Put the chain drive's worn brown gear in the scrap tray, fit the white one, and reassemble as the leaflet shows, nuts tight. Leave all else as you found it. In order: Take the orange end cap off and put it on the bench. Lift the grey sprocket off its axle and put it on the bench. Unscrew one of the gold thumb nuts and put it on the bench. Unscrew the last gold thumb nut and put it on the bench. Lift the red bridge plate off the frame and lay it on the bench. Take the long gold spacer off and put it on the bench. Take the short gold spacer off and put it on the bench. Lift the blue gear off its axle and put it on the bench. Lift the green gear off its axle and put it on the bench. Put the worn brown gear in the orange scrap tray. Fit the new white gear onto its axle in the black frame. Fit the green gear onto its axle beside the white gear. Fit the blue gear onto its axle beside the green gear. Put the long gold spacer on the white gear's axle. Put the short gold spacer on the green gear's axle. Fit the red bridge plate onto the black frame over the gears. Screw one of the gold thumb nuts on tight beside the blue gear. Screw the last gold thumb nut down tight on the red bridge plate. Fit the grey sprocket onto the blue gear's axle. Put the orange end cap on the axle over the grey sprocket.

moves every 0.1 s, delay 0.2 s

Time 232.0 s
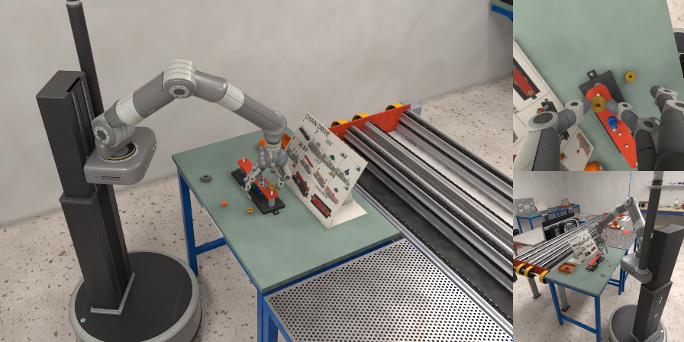C537 R517807634500600500400500505022t500475675i530595676m500521678r470603673e444679605

R500503500500500501500
R500505500
R500507500
R500509500
R500510500
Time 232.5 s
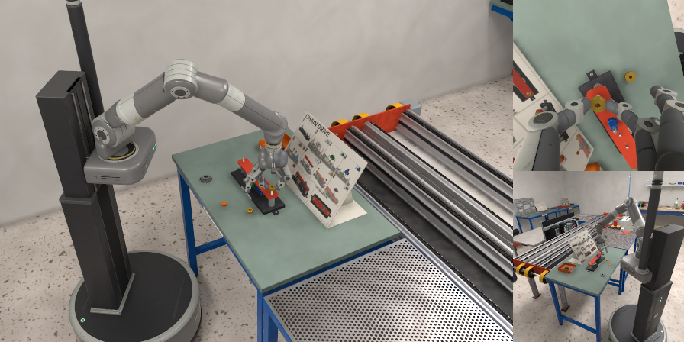C537 R518808633499600500400499505022t500475675i530595676m500521678r470603673e444680605

R500507500
hold
R500500500
hold
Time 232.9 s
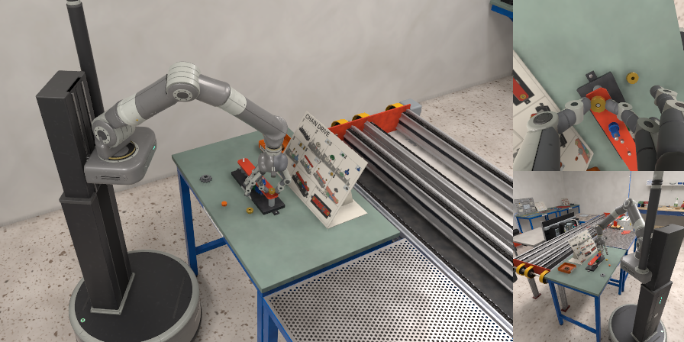C537 R517812634499600500400499505022t500476675i530595676m500521678r470603673e446682605

R500500500500502500500
R500500500500519499500
R500500500500539499500
R500500500500550499500
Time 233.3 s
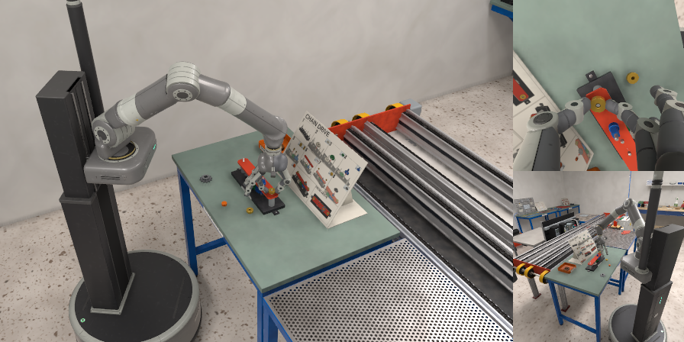C537 R517812634499600500400499506022t500476675i530595676m500521678r470603673e446682605

R500500500500552499500
R501500500500553500500
R501500500500554500500
R501500500500555500500
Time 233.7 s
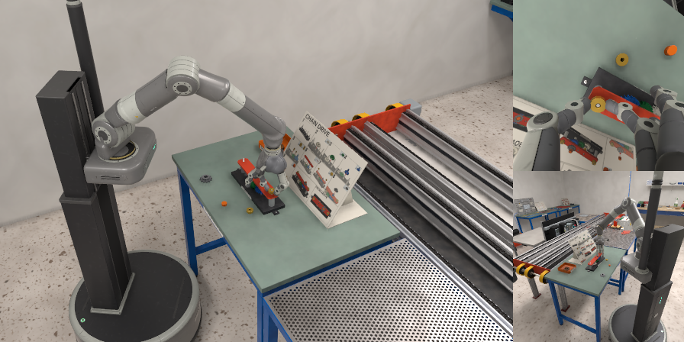C537 R517812634500600500427500568022t500476675i530595676m500521678r470603673e446679610

R501500500500555500500
R501500500500555500500
R501500500499555500500
R501500500499554500500
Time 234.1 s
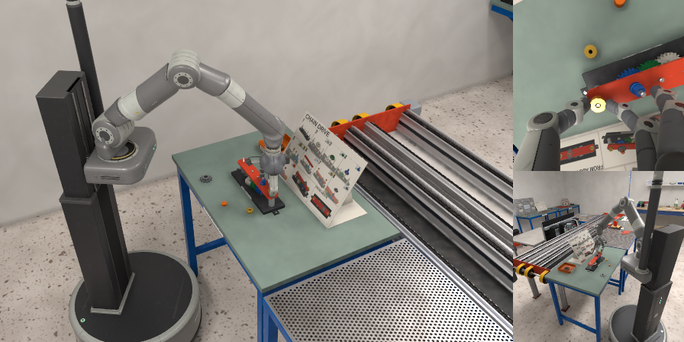C537 R518812634500600500502500600022t500476675i530595676m500521678r470603673e446677618

R501500500500555500500
R500500500500555500500
R500500499500555500500
R500500499500555500500
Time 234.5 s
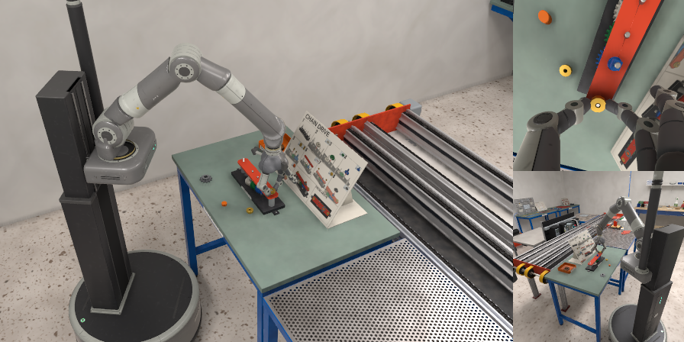C537 R518812634500600500576500565022t500475675i530595676m500521678r470603673e446675626

R500500499500554500500
R500500500500554500500
R500500500500555500500
R500500499500555500500
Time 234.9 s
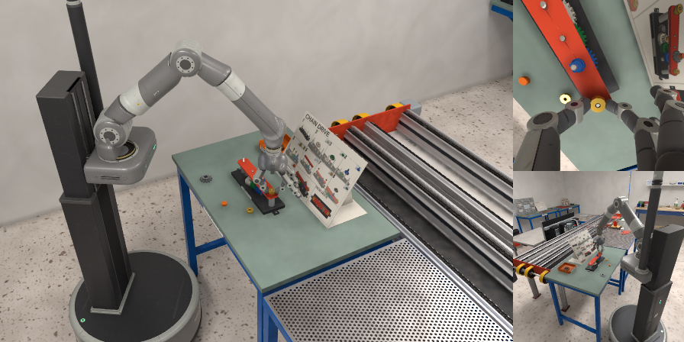C537 R518812634500600500599500486022t500475675i530595676m500521678r470603673e446675635

R500500500500555500500
R500500500500554500500
R500500500500554500500
R500500500500555500500
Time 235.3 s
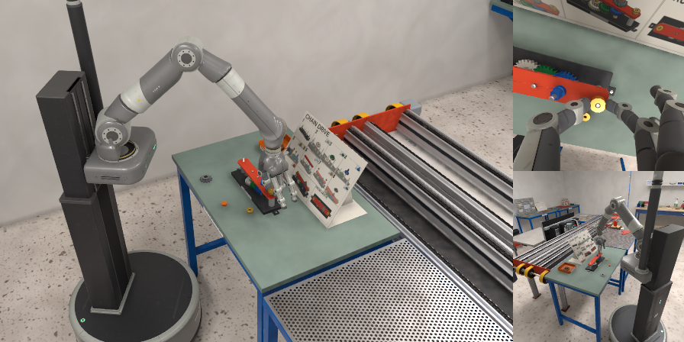C537 R518812633500600500555500416022t500475675i530595676m500521678r470603673e446676644

R500500500500555500500
R500500500500555500500
R500500500500554500500
R500500500500554500500
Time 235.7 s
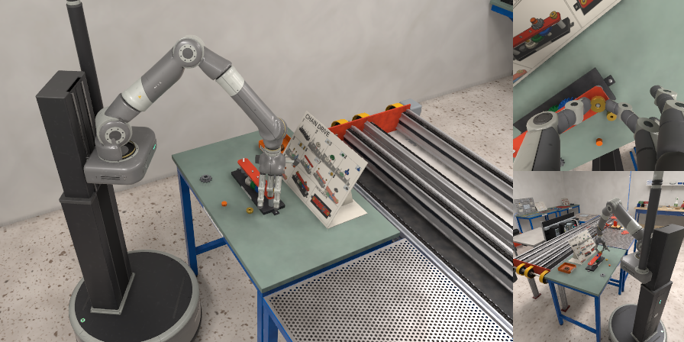C537 R518812633500600500474500404022t500475675i530595676m500521678r470603673e446678654

R500500500500555500500
R500499501500555500500
R500500501500555500500m500480493r500506496
R500500500500555500500t500506498m500490497r500502499
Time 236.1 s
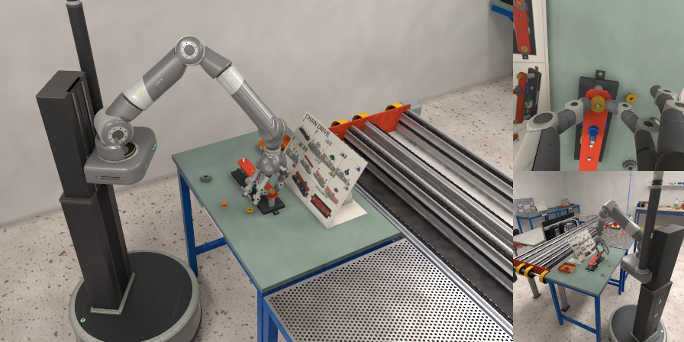C537 R517812633500600500410500456022t500475675i530595676m500521678r470603673e446682664

R500500500500555500500t500499500m500499500r500501500
R500500500500540500500t500498500m500501500
R500500500499517500500t500497500m500502500r500499500
Rt500496500m500503500r500499501
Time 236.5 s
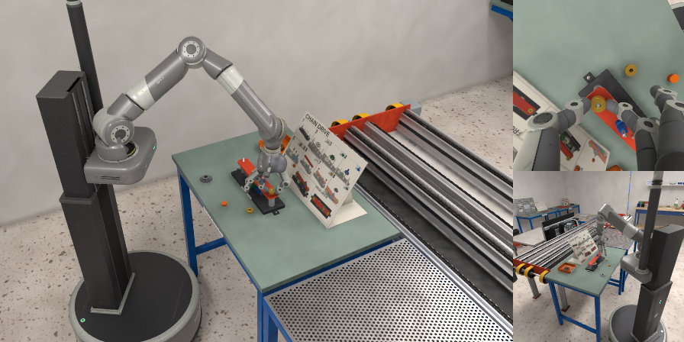C537 R517812634500600500408500538024t500475675i530595676m500522678r470604673e446689675

Ri500504498m500504499r500501500
Rt500499500r500500501
Ri500514492m500503500r500511493
Rt500499500i500517490r500508494
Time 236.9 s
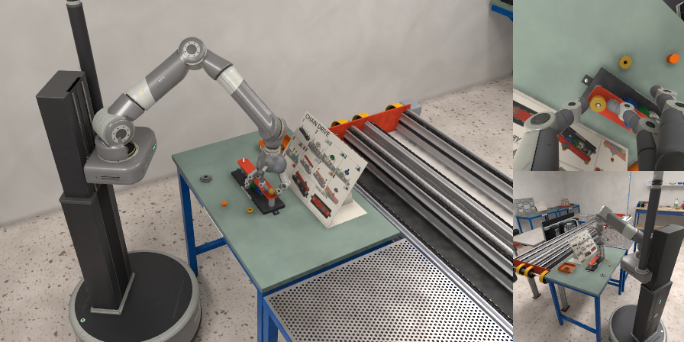C537 R518812634500600500414501552031t500471675i530595676m500525678r470604673e445691677

Ri500516490r500514489
Ri500512492r500508494
Ri500510493r500509493
Ri500508494
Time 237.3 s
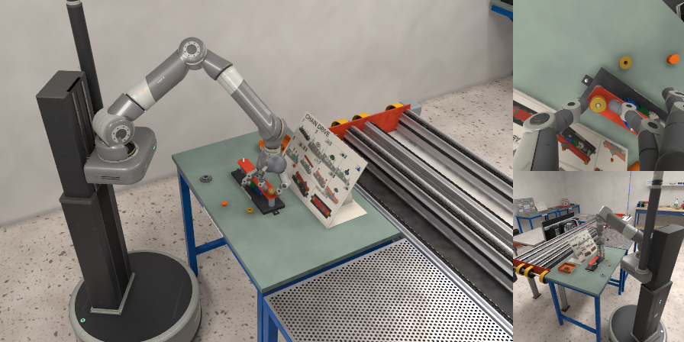C537 R517812634500600500414501551034t500470675i530612666m500528678r470610669e445691677

Ri500506495r500505496
R500500500500495500500r500506495
R499500499500474500500r500505496
R499500499500454500500r500505496
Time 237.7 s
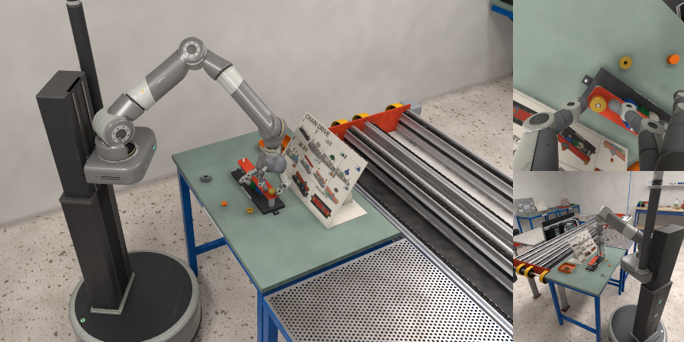C537 R517812634500600500414501551035t500470676i530623659m500528678r470615665e445691677

R500500499501446500500r500505496
R500500500500445501500r500505496
R501499500500445500500
R500499501500445500500r500502498
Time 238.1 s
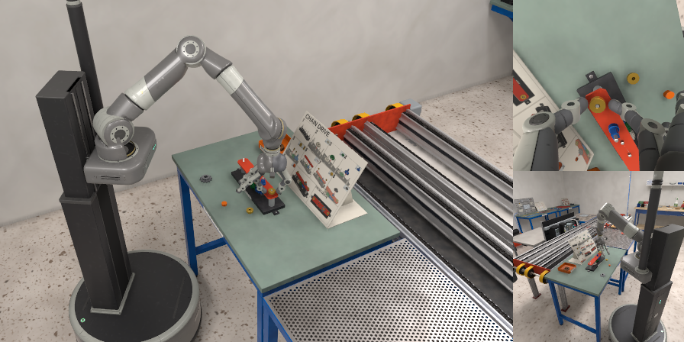C537 R517812633500600500400500495035t500470676i530624657m500528678r470621660e446685670

R500499499500445500500r500502498
R500500500500445500500
R501500500501445500500r500503497
R500500500501445501500
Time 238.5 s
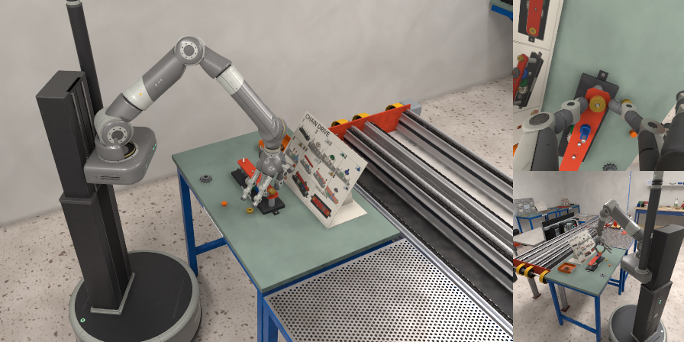C537 R517812633500600500438500422035t500470676i530624657m500528678r470622659e446680660

R500499499500445500500
R500500500500446500500
R500500500500446500500
R500500500500445500500
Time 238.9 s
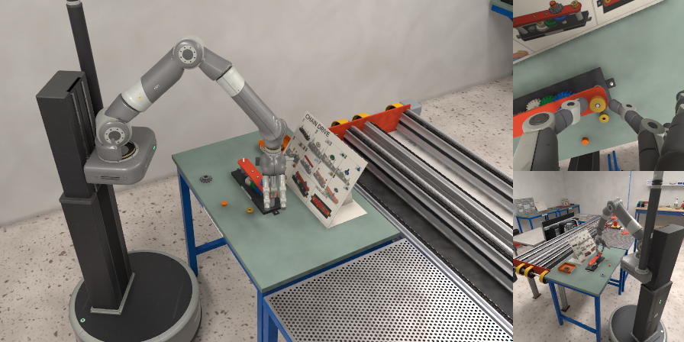C537 R518812633500600500518500402035t500470676i530624657m500528678r470622659e446677649

R500500500500445500500
R500499500500445500500
R500499500500445501500
R500500500500446501500
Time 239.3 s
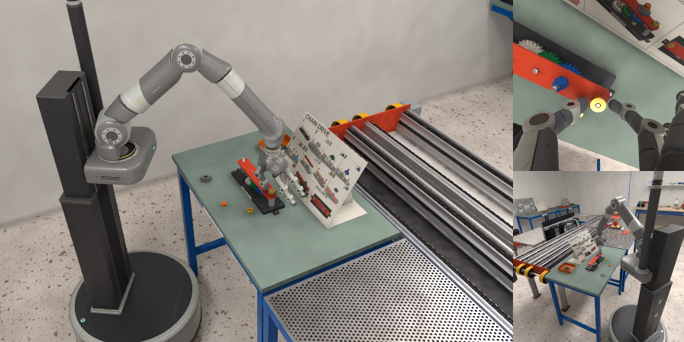C537 R518812633500600500586499449035t500470676i530624657m500528678r470622659e446675640

R500500500501446500500
R500500500501445500500
R500500500500445500500
R500500501500445500500
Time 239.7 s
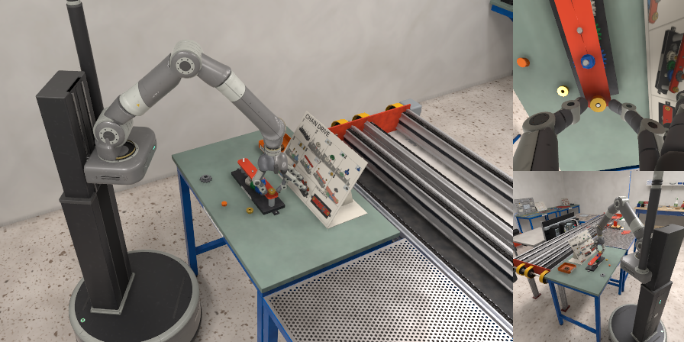C537 R518812634500600500595500530035t500470676i530624657m500528678r470622659e446675630

R499500501500446500500
R499500499500446500500
R499501499500445500500
R500501500500445500500
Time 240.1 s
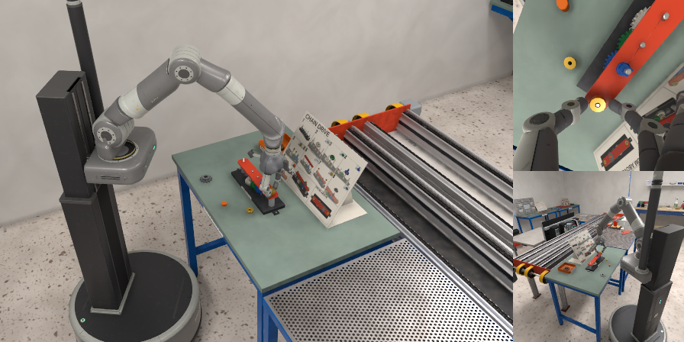C537 R518812634500600500540500592035t500470676i530624657m500528678r470622659e446676622

R500500500500445500500
R500499500500446500500
R500500500500447500500
R500500500500447500500t500503500m500496500r500503497
